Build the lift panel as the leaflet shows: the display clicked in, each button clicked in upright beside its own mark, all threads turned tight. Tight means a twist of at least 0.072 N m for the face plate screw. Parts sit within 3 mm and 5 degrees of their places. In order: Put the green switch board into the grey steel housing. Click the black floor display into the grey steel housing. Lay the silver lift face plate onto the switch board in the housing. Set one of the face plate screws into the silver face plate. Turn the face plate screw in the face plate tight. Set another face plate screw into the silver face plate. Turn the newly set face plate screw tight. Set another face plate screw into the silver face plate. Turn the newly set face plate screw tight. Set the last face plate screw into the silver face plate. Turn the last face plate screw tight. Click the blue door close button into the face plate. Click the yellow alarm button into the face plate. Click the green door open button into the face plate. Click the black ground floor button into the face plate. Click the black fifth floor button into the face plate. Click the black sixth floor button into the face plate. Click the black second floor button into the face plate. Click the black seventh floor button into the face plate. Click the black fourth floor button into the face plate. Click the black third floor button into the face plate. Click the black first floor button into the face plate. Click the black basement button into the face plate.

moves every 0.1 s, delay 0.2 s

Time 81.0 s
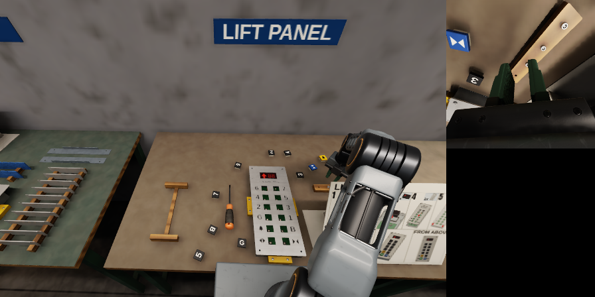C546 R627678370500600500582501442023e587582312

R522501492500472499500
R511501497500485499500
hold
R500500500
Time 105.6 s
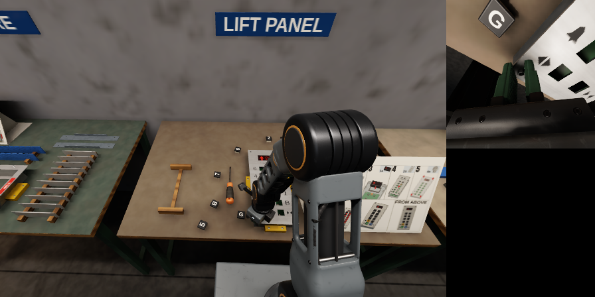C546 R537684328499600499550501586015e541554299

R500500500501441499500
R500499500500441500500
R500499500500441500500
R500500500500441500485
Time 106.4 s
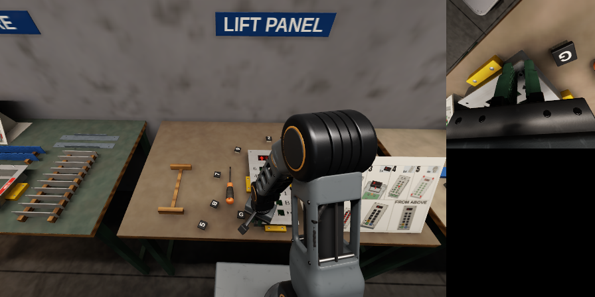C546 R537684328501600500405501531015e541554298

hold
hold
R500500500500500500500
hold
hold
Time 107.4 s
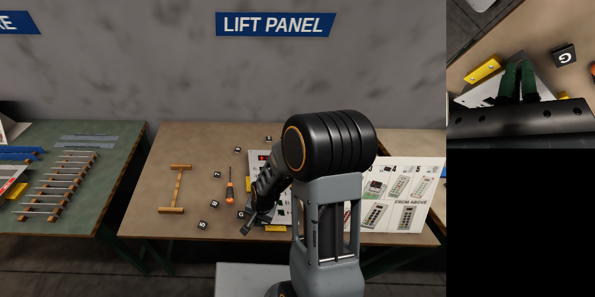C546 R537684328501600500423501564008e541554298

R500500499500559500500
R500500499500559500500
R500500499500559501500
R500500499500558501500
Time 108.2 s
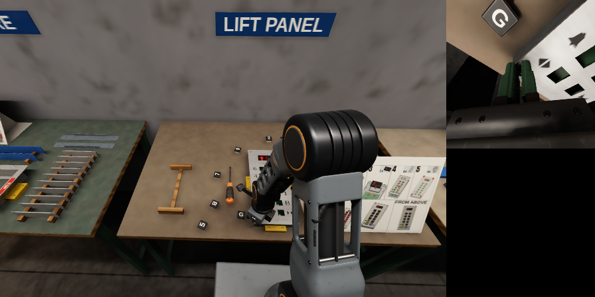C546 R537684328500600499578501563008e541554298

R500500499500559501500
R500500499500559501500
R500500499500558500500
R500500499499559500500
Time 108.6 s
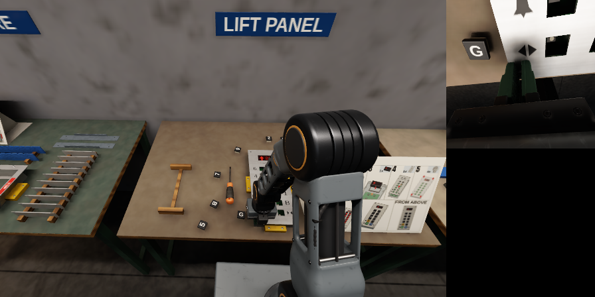C546 R537684328499600500598501480008e541554298

R499500499500559501500
R499500499500558501500
R499500499500558501500
R499500500500559500500
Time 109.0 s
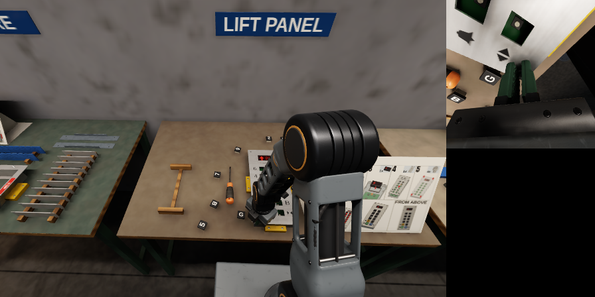C546 R537684328499600501546501411008e541554298

R500500500500558500500
R500500500500559501500
R500500500500559501500
R500500500500558500500
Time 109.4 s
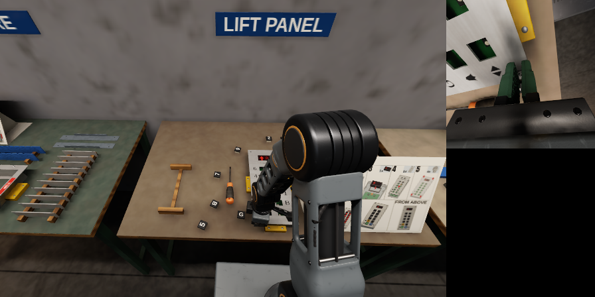C546 R537684328500600501460501408008e541554298

R500500500500555500510
R500500500500537500507
R500500500500515500500
R500500500500482500500
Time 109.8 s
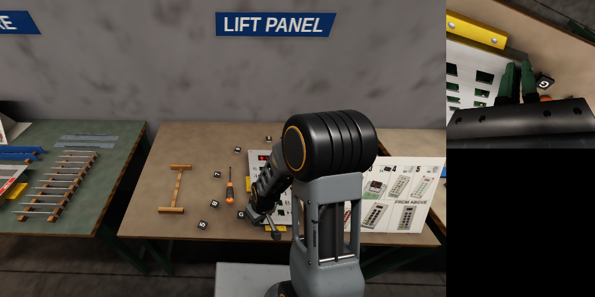C546 R537684328501600501408501460008e541554298

R500500500500455500500
R500500500500443500500
R500500500500441500500
R500500500500440500500
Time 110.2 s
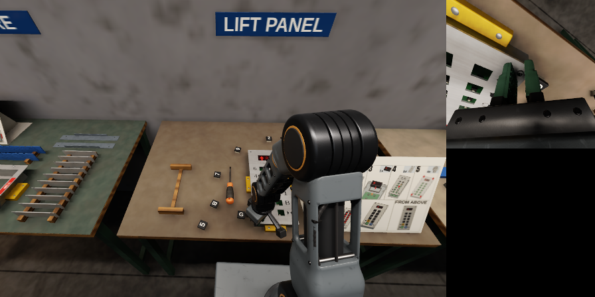C546 R537684328500600501440501420015e541554298

R500500500500440500500
R500500500500440500500
R500500500500441500500
R500500500500441500500
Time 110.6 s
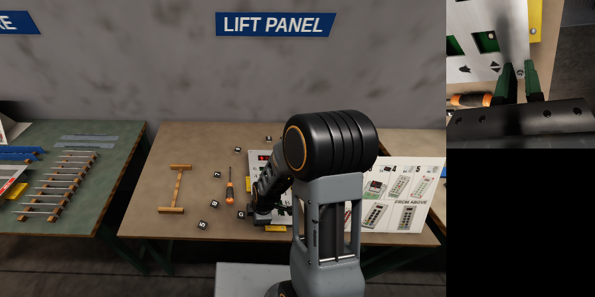C546 R537684328499600501526501403015e541554298

R500500500500441500500
R500500500500441500500
R500500500500441500500
R500500500500441500500
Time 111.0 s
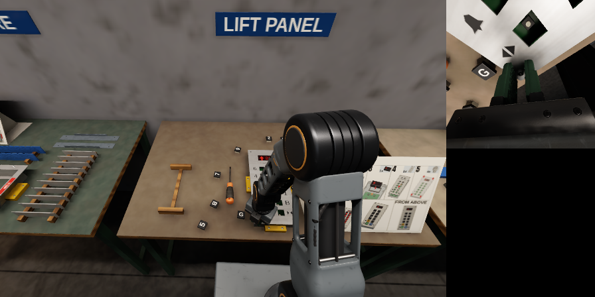C546 R537684328499600500592501460015e541554299

R500500500500441500500
R500500500501440500500
R500500500501441500500
R500500500500441499500
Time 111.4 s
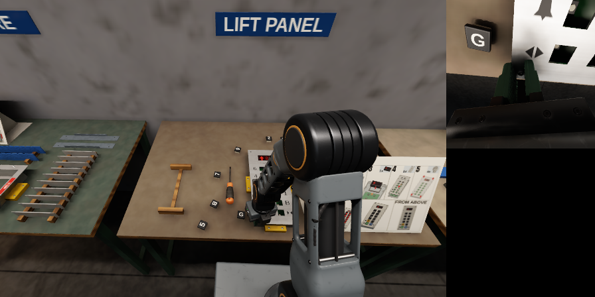C546 R537684328499600499588501547015e541554299

R500500500500441499500
R500500500500441500500
R500500500500441500500
R500500500500441500500
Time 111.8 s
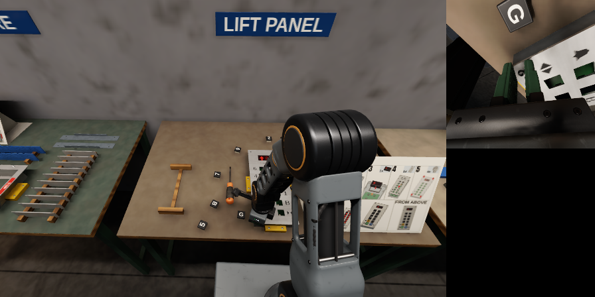C546 R537684328500600499519501598015e541554299

R500500500500441500500
R501500500500441500500
R501500500501440500485
R500500500501441500500
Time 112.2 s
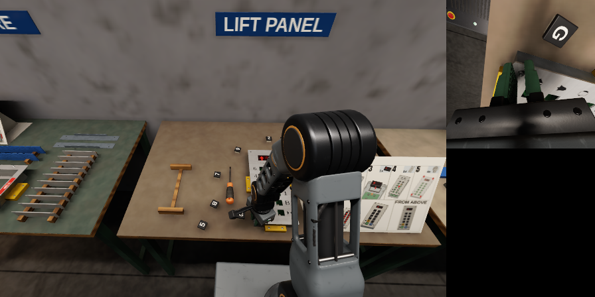C546 R537684328501600499435501576015e541554299

R500500500500445499500
R500500500500466499500
R500500500500488500500
hold
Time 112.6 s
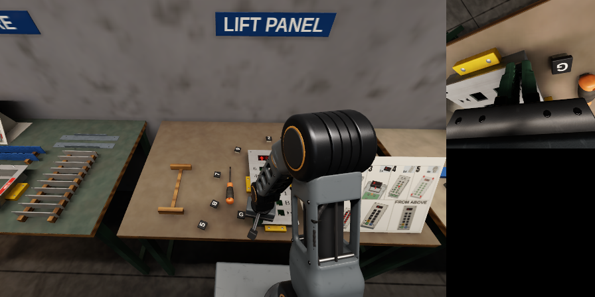C546 R537684328501600500401501512008e541554298

R500500500500500500500
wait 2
R500500500500525500500
R500500500500549500500
R500500500500558500500
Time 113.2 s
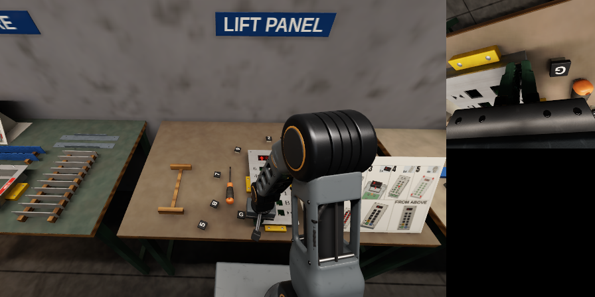C546 R537684328501600500401501516008e541554298

R500500500500558500500
R500500499500558501500
R500500499500559501500
R500500499500558500500
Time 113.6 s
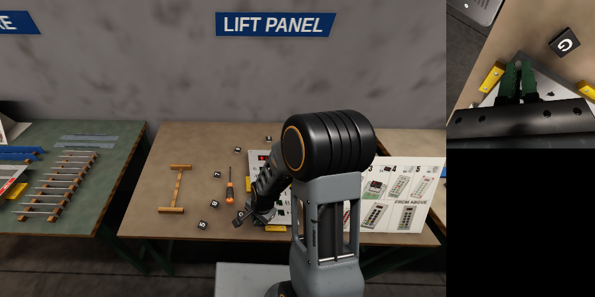C546 R537684328501600499448501585008e541554299

R500500499499559500500
R500500499499558501500
R500500499500558500500
R500500499500559500500
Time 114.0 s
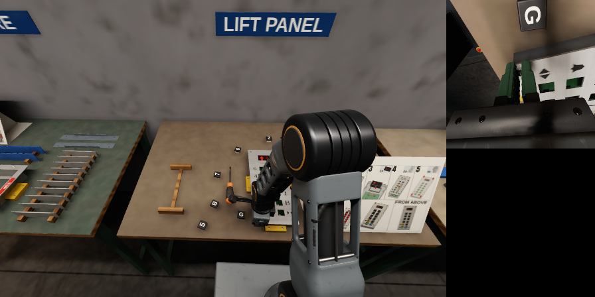C546 R537684328500600499533501594008e541554299

R500500499500559500500
R500500499500559501500
R500500499500559501500
R500500499499558501500
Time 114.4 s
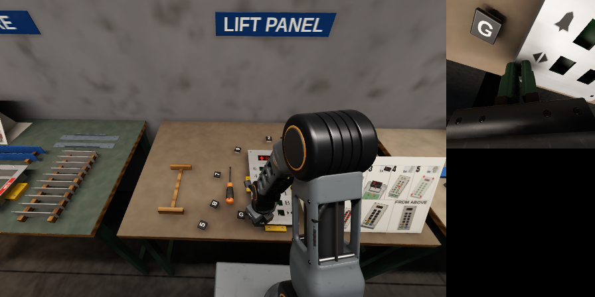C546 R537684328500600500594500534008e541554299

R500500499499558501500
R499500499500559501500
R499500499500559500500
R499500499500559500500
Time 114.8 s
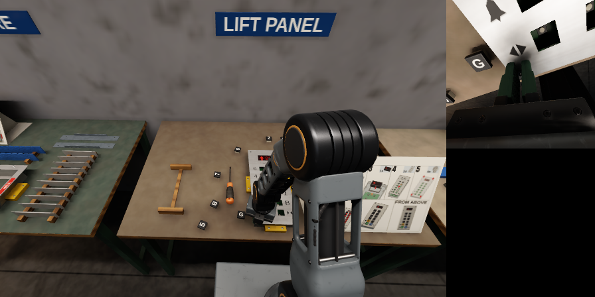C546 R537684328499600500586501449008e541554298

R499500499500559501500
R499500499500559501500
R499500500500559501500
R499500500500559501500
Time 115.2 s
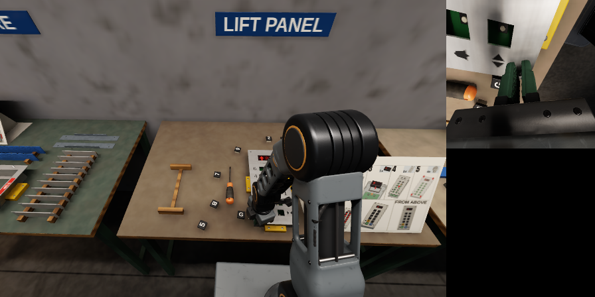C546 R537684328500600501514501401008e541554298

R499500500500558500500
R499500500500558500500
R499500500500555500510
R500500500501538500507
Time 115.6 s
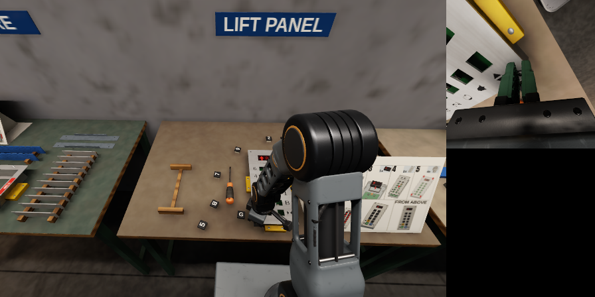C546 R537684328501600501433501426008e541554298

hold
R500500500500484500500
R499501500500457500500
R499501501500445500500
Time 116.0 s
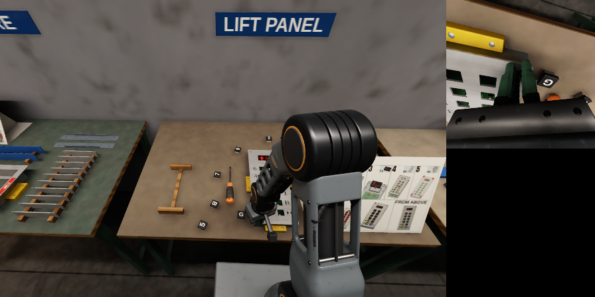C546 R537684328501600501409501459017e541554298

R500501500500443500500
R501500499500443500500
R501500499500443500500
R501501500500444500500
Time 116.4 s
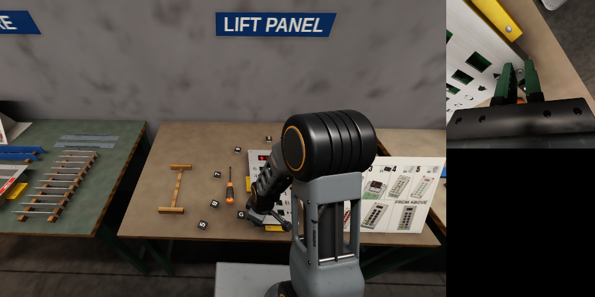C546 R537684328500600501467501406015e541554298

R500501501500444500500
R501501501500443500500
R501501501500443500500
R500501501501443500500
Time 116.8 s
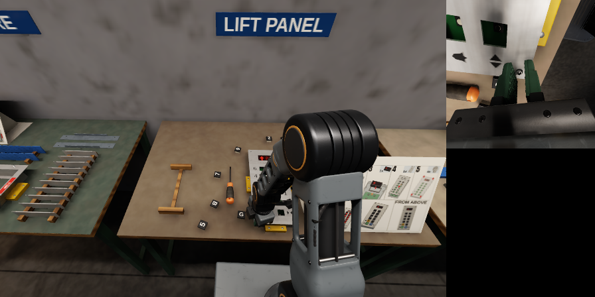C546 R537684328499600500549501413015e541554299

R500501501501443500500
R500500501500444500500
R500500501500444500500
R500500500500443500500
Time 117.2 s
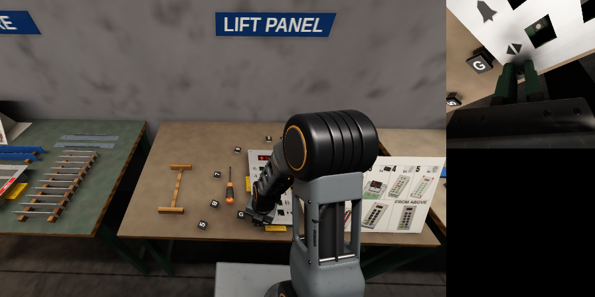C546 R537684328499600500598501480015e541554299

R500501500500443500500
R500501500500443500500
R500500500501444500500
R500500500500443500500
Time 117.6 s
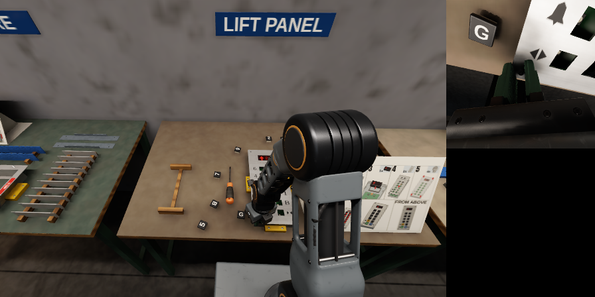C546 R537684328499600499579501561015e541554299

R500501501500443499500
R500501501500443499500
R499501500500443500500
R499501500500443500500
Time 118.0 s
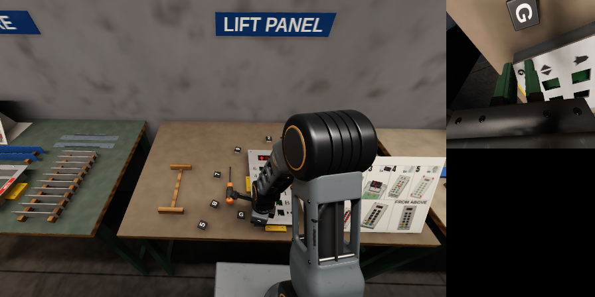C546 R537684328501600499506501600015e540554299

R500501499500444500500
R500502499500444500500
R500502499500448500500
R500502499500467499500
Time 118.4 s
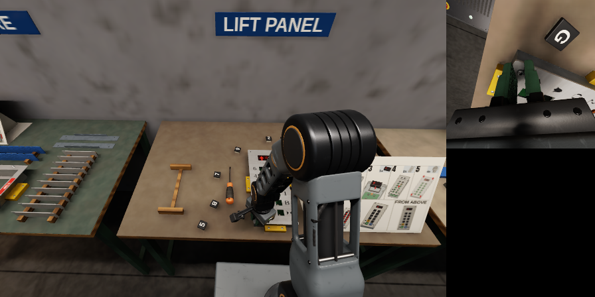C546 R537684328501600500429501570015e541554299

R501502498499488499500
hold
hold
R501501498500501500485
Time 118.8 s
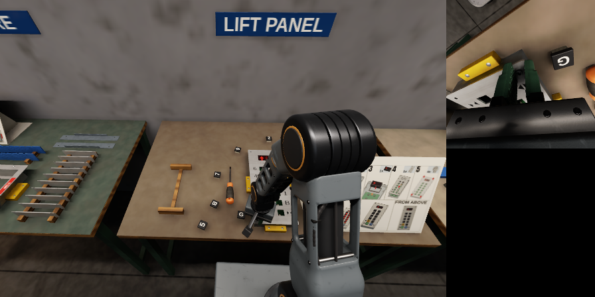C546 R537684328501600500407501536015e541554299

R501499499500505500500
R500499499500524500500
R500499500500546500500
R500500500500555500500
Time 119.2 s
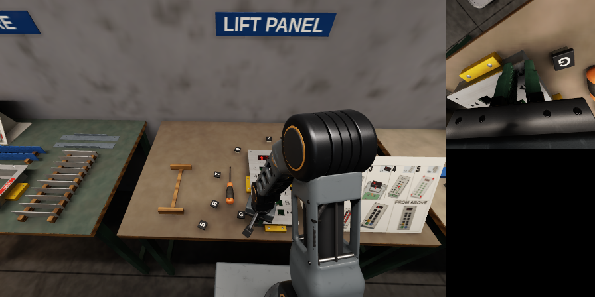C546 R537684328501600500410501543010e541554298

R500500500500558500500
R500500500500557500500
R500500499500558500500
R500500499500558500500
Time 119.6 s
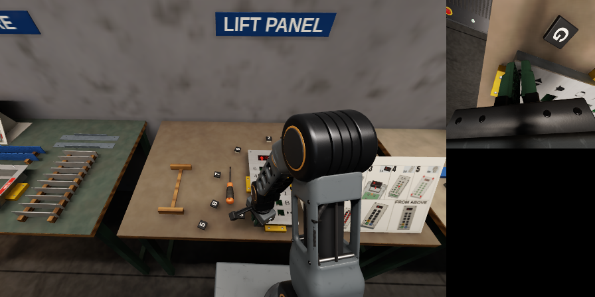C546 R537684328501600499470501595007e541554298

R500500499500558501500
R500500499500557501500
R500500499499557500500
R500500499499557500500
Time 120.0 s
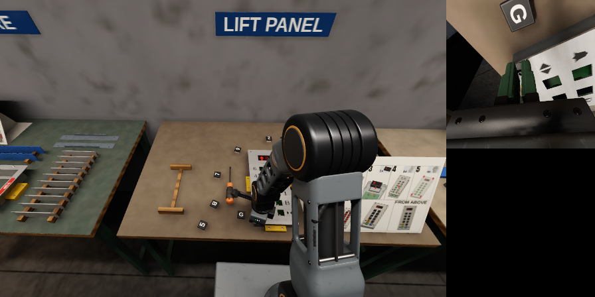C546 R537684328500600499554501584007e541554298

R500500499500557501500
R500500499500558501500
R500500499500557501500
R499500499499557500500
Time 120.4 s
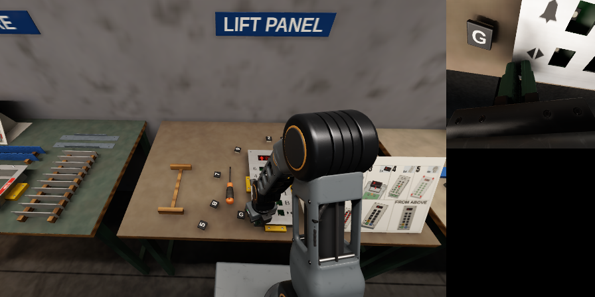C546 R537684328499600500599501513007e541554298

R499500499499557500500
R499500499500557501500
R499500499500555501500
R499500500500544501500
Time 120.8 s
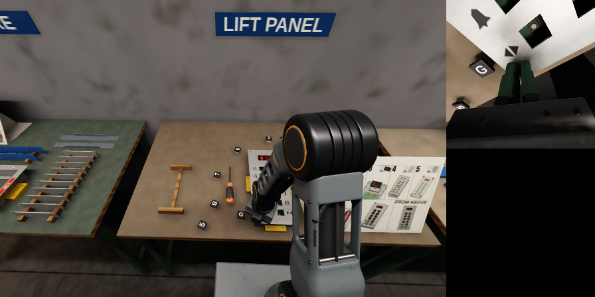C546 R537684328499600500574501433007e541554298

R500500500500532500500
R500500500500520500500
R500500500500512500500
R500500500500506500500
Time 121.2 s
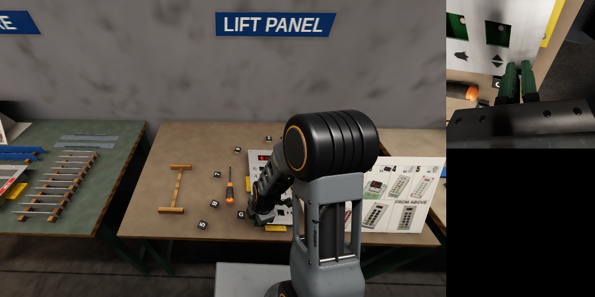C546 R537684328500600501524501403007e541554298

hold
hold
R500500500500507500500
R500500500500513500500
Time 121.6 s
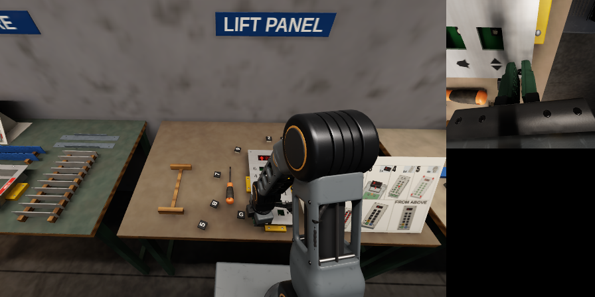C546 R537684328500600501516501401007e541554298

R500500500500512500500
R500500500500508500500
hold
hold
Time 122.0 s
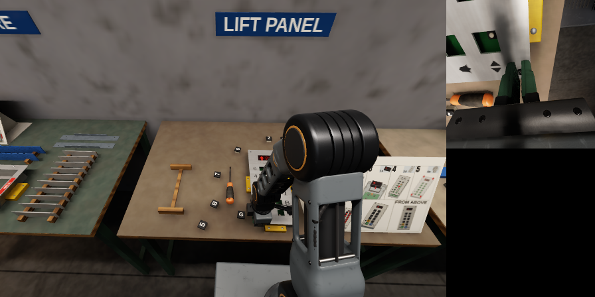C546 R537684328500600501502501400007e541554298

R500500500500520500500
R500501500500540500500
R500501500501547500500
R500501500501547500500
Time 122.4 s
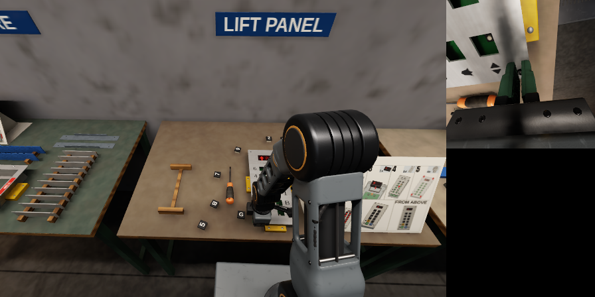C546 R537684328500600501479501402007e541554298

R500501500500547500500
R500501500500545501510
R500501500500532500509
R500501500500516500500
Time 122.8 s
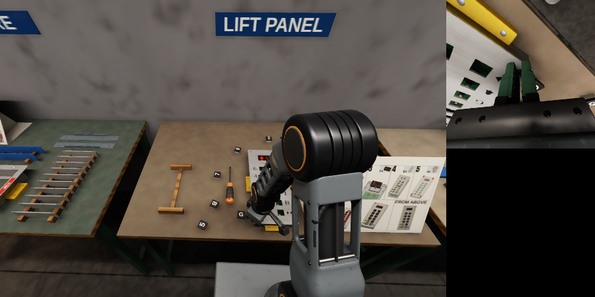C546 R537684328501600501421501439007e541554298

R500501500500506500500
R500501500500502500500
R500500500
hold
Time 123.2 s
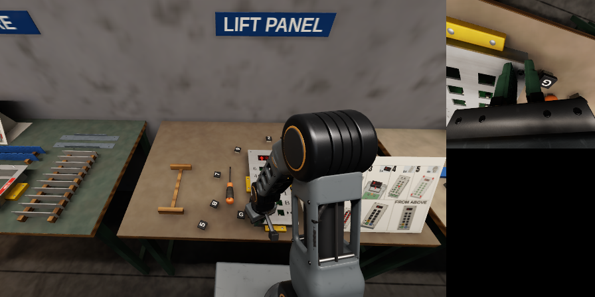C546 R537684328501600501409501458016e541554298

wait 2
R500491500
R501482501500498501500
R507480505500491501500
R514484512499482500508
